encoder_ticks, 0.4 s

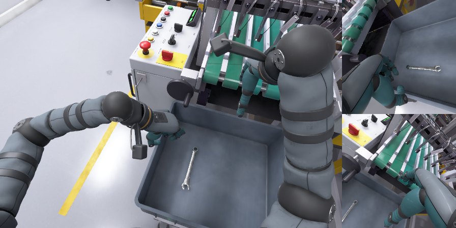R joints 91 27 -36 84 50 -116 32, 520 -171 372, 0 0 -100, 100 0 0, 96, tips 15 -12 123, 21 106 124, 4 106 125, -13 107 122, -28 104 102. L joints 73 29 -58 111 70 -83 21, 422 -9 198, -1 1 -100, -60 80 1, 15, tips 17 -25 106, 17 -67 107, 6 -43 74, -10 -40 66, -21 -39 60. Torso joints 499. Camera 175 -81 710, 56 14 -82, 29 -96 4
3083,2356,1634,3004,2621,731,2412,96,15,-12,123,21,106,124,4,106,125,-13,107,122,-28,104,102,2878,2376,1387,3313,2841,1104,2286,15,17,-25,106,17,-67,107,6,-43,74,-10,-40,66,-21,-39,60,499

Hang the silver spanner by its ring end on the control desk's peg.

3083,2356,1634,3004,2621,731,2412,96,15,-12,123,21,106,124,4,106,125,-13,107,122,-28,104,102,2822,2265,1326,3162,2849,1211,2050,16,17,-25,107,17,-69,107,6,-44,75,-11,-40,66,-21,-39,59,499
